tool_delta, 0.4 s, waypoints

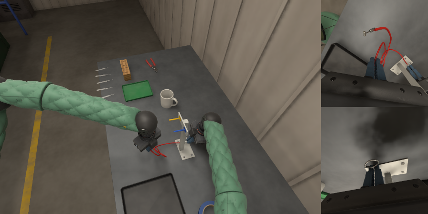R 146 896 482, -38 92 3, 16 10 -98, 4. L -61 766 375, 0 100 1, 73 0 68, 4. Camera 916, -1 78 62, 100 1 0

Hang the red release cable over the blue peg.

R500500500500500500496 L475532413500499532496
